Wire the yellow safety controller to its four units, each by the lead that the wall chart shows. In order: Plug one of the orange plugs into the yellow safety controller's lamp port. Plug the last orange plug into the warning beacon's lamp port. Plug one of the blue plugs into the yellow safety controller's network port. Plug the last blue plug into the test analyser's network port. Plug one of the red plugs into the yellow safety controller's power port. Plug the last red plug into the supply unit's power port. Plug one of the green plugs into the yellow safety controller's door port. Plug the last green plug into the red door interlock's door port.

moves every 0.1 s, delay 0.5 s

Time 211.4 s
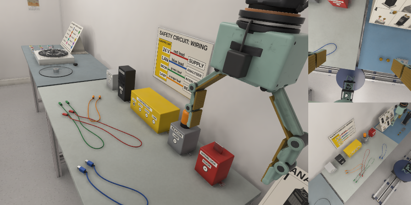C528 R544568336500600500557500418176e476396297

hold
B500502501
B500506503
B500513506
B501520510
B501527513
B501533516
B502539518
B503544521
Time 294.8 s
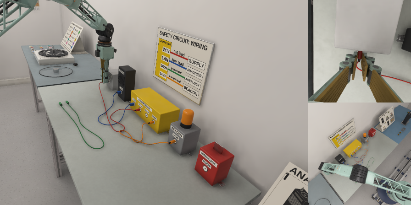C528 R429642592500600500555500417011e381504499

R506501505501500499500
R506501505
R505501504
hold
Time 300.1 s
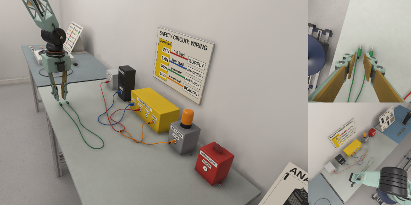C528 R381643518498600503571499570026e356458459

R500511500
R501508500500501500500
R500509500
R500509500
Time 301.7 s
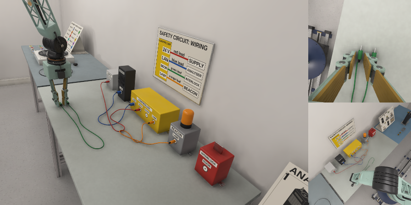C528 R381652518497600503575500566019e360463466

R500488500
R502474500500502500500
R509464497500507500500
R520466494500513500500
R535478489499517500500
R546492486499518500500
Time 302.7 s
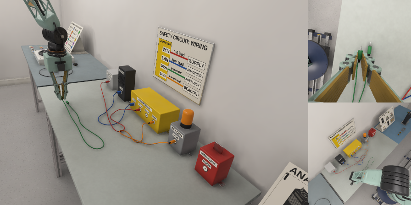C528 R385639516498600504581499558011e357456455

R544501487499519498500
R543501487499520498500
R542501487499520498500
R543502487499519498500
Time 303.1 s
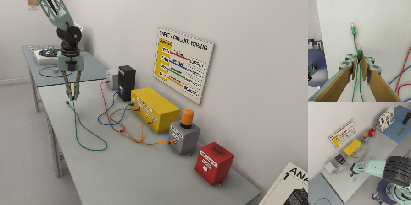C528 R405637510497600504594501533011e368456450

R543501487499519498500
R542501487500519498500
R542501488500519498500
R543501487499520498500
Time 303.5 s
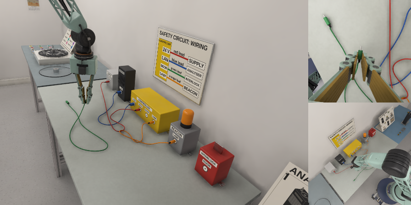C528 R423637504498600504600502505011e378459446

R543501487499520499500
R544501487499519498500
R546501487500519498500
R547501486500520498500
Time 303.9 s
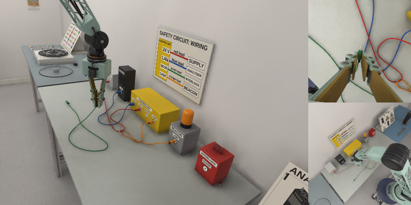C528 R441637497499600504597501477011e387461443

R549501485500519499500
R550502487499519498500
R549505491499517498500
R545507498500515498500
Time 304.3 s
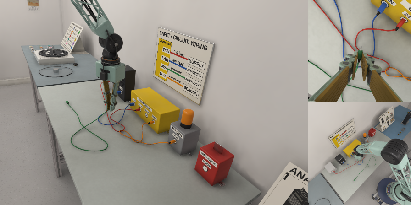C528 R459637491500600504586501450011e396465439

R535511504500510498500
R522511508500505498500
R511506506500502497500
R503502502
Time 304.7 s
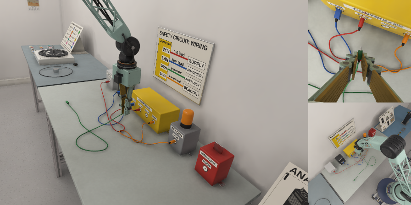C528 R480637484501600503568502427011e408471436

hold
hold
R500501501
R502501502
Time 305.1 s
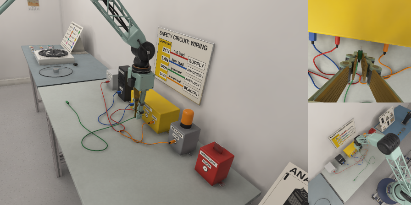C528 R495641485501600502556501417011e417479437

R503500503
R504500504
R505500504
R506500504
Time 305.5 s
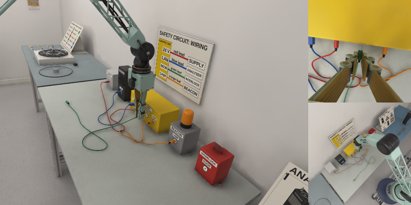C528 R496641485504600502555500417011e417479438

R505500503
R504500503
R505500504
R506500505
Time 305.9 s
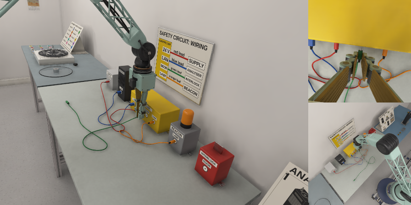C528 R497641486503600502555500417011e418480438

R506500504
R507500505
R508500506
hold
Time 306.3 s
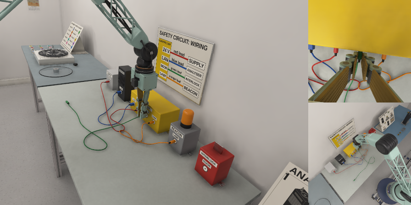C528 R499641487503600502555500417011e419481439

hold
R502501502
R499500500
R499500499
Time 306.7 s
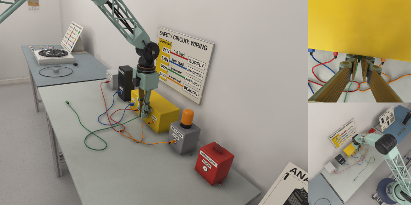C528 R501641488502600502555500417011e420483440

R499500499
hold
hold
R499500500500500500515
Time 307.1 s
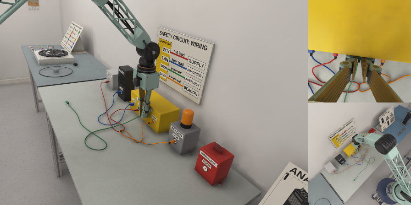C528 R501641489503600502555500417011e420483440

R500500500
hold
hold
hold
hold
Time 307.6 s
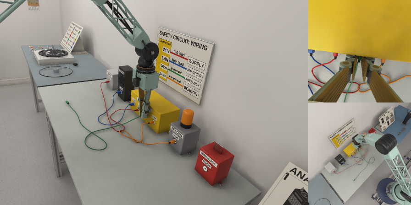C528 R501642489504600502555500417011e420482439

hold
hold
R498488499
R493477500500498500500
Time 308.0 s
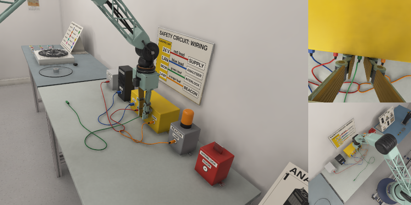C528 R501642489503600502555500417027e420482439

R477475504500492500500
R462485509499486500500
R453494513499482500500
R453499514500481501500
R454502513500481501500
R455502512499481502500
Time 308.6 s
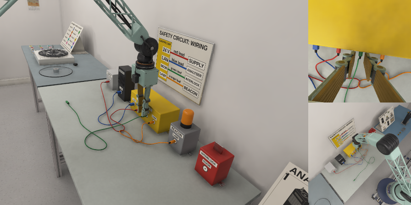C528 R500637488503600503556500417027e417480438

R457502512499481502500
R459502512500481502500
R460501511500481502500
R461502511500481502500
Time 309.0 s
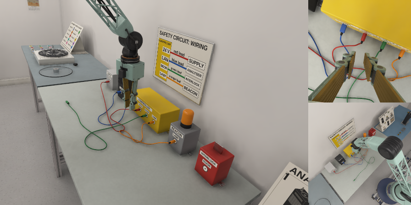C528 R480633495504600503577499436027e406471440

R461502511500481502500
R461501511500482501500
R462502511500482501500
R462502511500481502500
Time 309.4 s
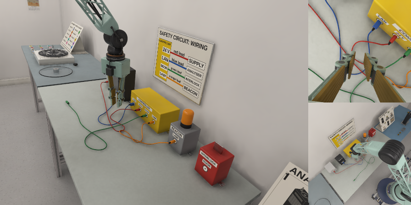C528 R463634500503600503590499457027e396467443

R462502511500481502500
R461502511500481502500
R460502511500481501500
R459502511500481501500
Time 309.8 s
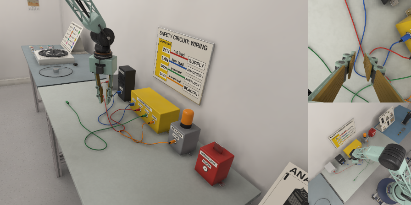C528 R447635505502600503599498484027e387463446

R458502512500482502500
R458502512500482502500
R456502513501481502500
R453502513501481502500
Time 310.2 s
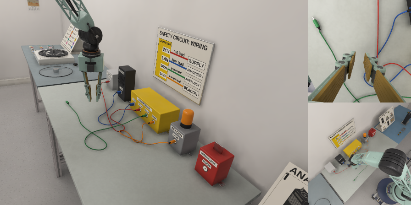C528 R428635511501600503599499517027e379461450

R453505513500482502500
R456509513500484501500
R469514509500489502500
R483516504500494502500
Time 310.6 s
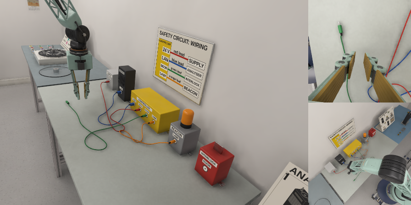C528 R412636516500600503592499540027e370460454

R495511502
hold
hold
hold
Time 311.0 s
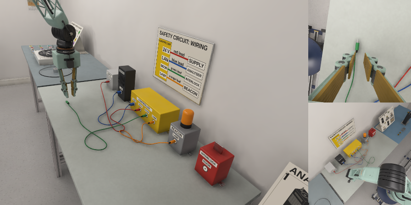C528 R391639523500600502576499565027e360459459

R501507500
R501514500500502500500
R501515500
R500511500501501500500
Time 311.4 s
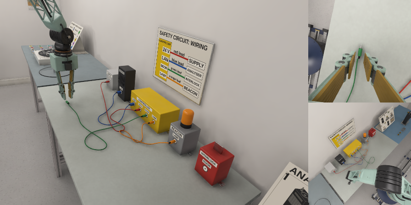C528 R388643524499600502574500568027e360461463

R500508500
R500509500
R500509500
R500508499
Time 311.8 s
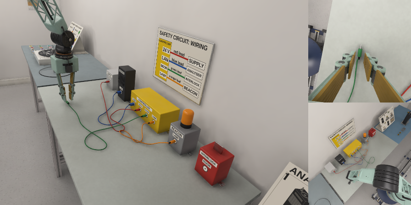C528 R389646524498600502575500567027e361463464

R500505499
hold
hold
R500500500500500500473
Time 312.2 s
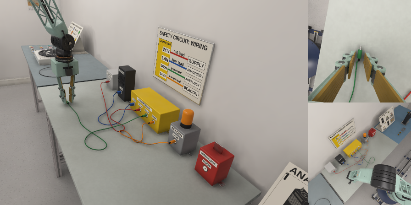C528 R389650524498600503575500566027e363465467

hold
hold
hold
hold
hold
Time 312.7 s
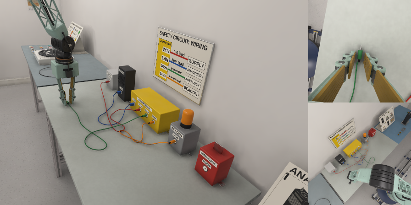C528 R389652524498600503575500566027e364466468

hold
hold
R500487500
R501473499500501500500
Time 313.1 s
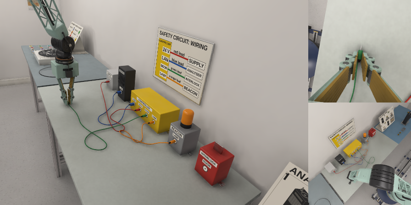C528 R389653524498600503575500566011e364466468

R508464493500504500500
R518466487499507500500
R530478477499509501500
R540491470499510501500
R546500466499511500500
R545500465499512499500
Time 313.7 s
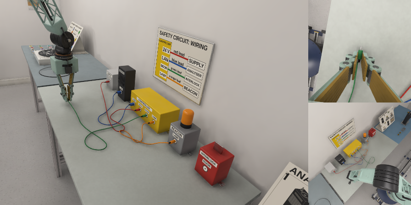C528 R389645524499600504576499565011e362463464

R545501465499512498500
R545501465498512498500
R545501465498513499500
R545501466498513499500
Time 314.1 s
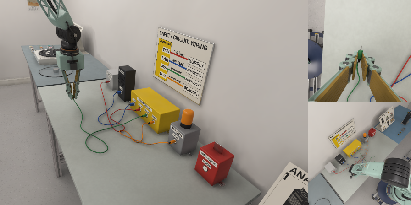C528 R403637513497600504584500554011e365457453

R546501466498513498500
R546500465498514498500
R545501465498514498500
R545501465499514498500
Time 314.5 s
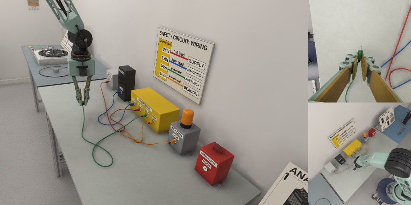C528 R419637499497600505591501540011e376456443

R545501466498514498500
R546500465498514498500
R546501465498515498500
R545501465499515498500
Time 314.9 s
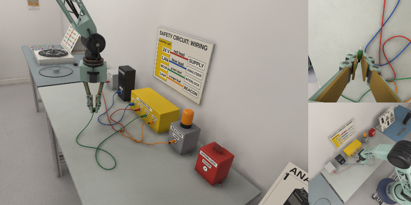C528 R440637481498600505598501519011e386457435

R545501466499514498500
R545501466498514499500
R546501465498515499500
R546502465498515498500
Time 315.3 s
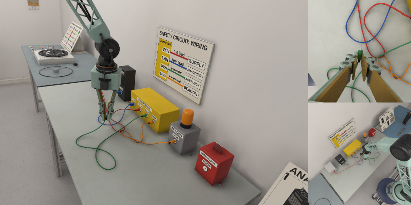C528 R459637466499600505600501498011e396459426

R546500465499514498500
R545501466499514498500
R545501466499514498500
R546501466499514498500
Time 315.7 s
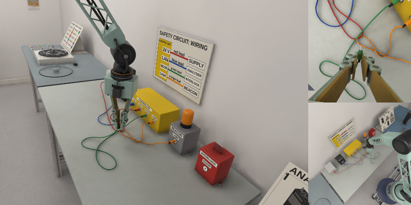C528 R475637452499600505598502479011e406463417

R547502465498513498500
R546501465498513499500
R545501466499513498500
R545501466499513498500
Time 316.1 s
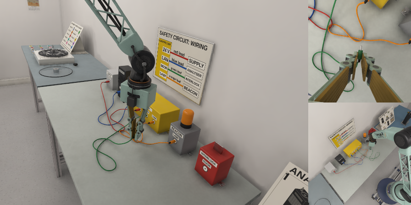C528 R494637436500600505591502459011e416468409

R546501466499512498500
R546502466499512498500
R546501465499511498500
R546502467499511498500
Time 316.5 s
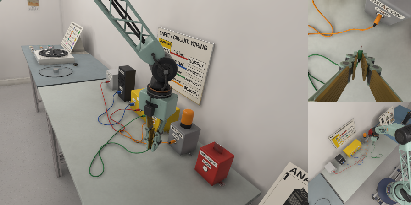C528 R513637421500600504581502441011e426474400

R545505473499510498500
R543509483499508498500
R534510495499506498500
R523511505
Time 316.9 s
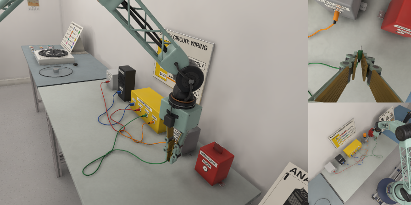C528 R532637405501600503569502427011e436483392

R511507507499501497500
hold
hold
hold
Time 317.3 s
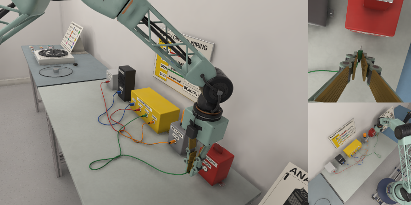C528 R552639392500600503557502418011e447495385

R500500501
R502500502
R503500503
R504500504
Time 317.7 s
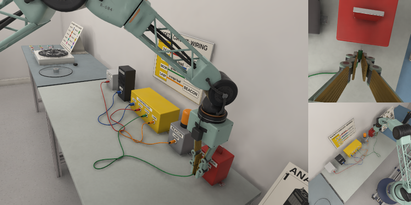C528 R556642394503600502555500417011e451500386

R504499503
R505500503
R504501503
R504501503
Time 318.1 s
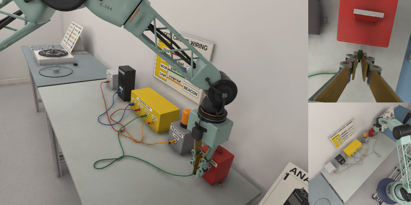C528 R557642395503600502555500417011e451500387

R504500503
R505500504
R505500504
R505500504
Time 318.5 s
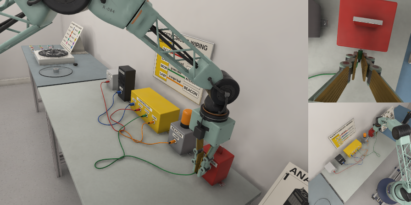C528 R558641396503600502555500417011e452502387

R506500504
R507500505
R508501505
hold
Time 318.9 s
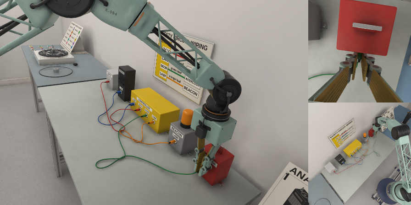C528 R560642397502600502555500417011e453503388

hold
R502501501
R499500499
hold
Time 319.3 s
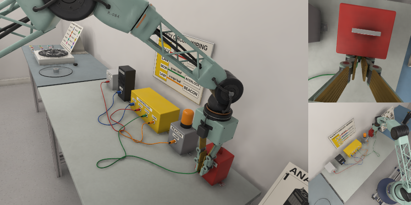C528 R561642398502600502555500417011e454505389

R499500499
hold
hold
R499500500500500500515
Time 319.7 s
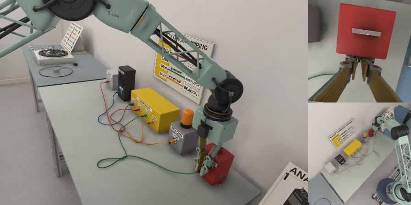C528 R561642398503600502555500417011e454505389

R500500500
hold
hold
hold
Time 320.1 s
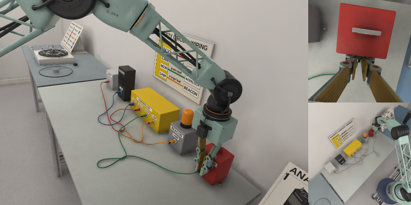C528 R561642398503600502555500417011e453504388

hold
hold
R498489499
R495477498
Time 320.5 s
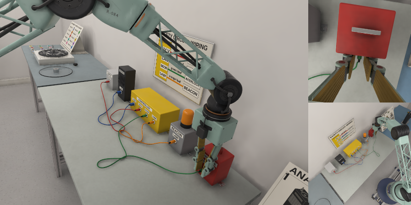C528 R561642398503600502555500417026e453504388

R485467498
R475468498500500500519
R466470499
R461473499500500501540
R459476499500500502535
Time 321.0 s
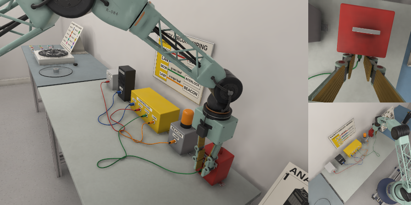C528 R561639398503600502555500417026e453503388

R458475499500500502540
R459476499499500502530
R459477500499500503536
R461477500500500503500
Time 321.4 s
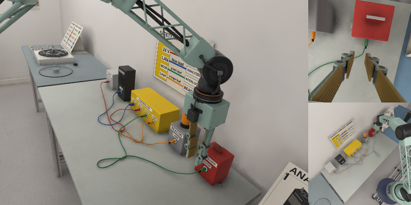C528 R549626397505600502555499417040e442489388

R464479499500500503517
R472484499
R482490500
R491495500
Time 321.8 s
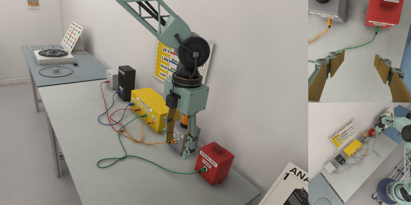C528 R531615397505600502555499417096e427473387

R497498500500500502500
R501501500
hold
hold
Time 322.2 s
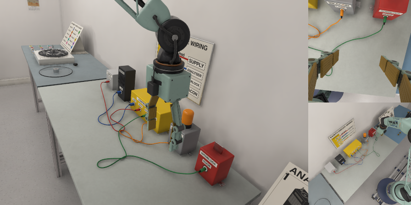C528 R518608398505600502555499417120e413462387

hold
hold
hold
hold
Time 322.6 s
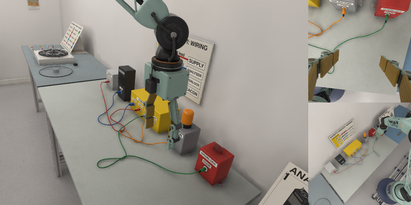C528 R516606398503600502555500417120e412461387

hold
hold
hold
hold
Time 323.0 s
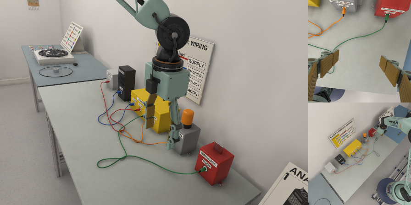C528 R516606398503600502555500417120e412462387

hold
hold
hold
hold
